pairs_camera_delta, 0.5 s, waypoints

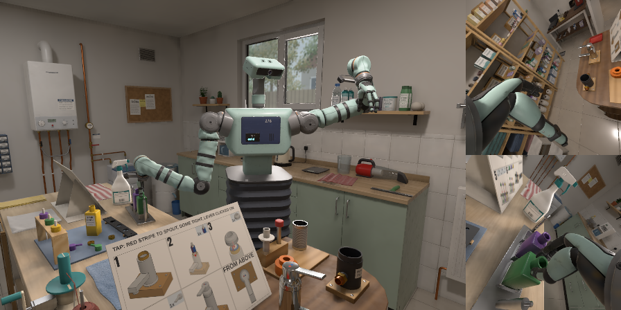R -469 199 1410, -2 98 19, -32 -19 93, 17, tips 13 23 104, 19 52 106, 3 52 105. L 519 -177 1077, 0 99 17, -9 -17 98, 81, tips 13 10 103, 18 -89 104, 3 -90 105. Base. Camera 571, -1 -99 -17

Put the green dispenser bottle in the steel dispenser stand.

R: position x=+0 y=+1 z=+0 grip=+17 thumb thumb_x=+0 thumb_y=-10 thumb_z=+0 index index_x=+0 index_y=+11 index_z=+0 middle middle_x=+0 middle_y=+11 middle_z=+0 | L: position x=-1 y=+0 z=+0 rotation rx=-0.1 ry=+0.0 rz=-0.1 | base forward=+0 left=+0 turn_left=+0.0
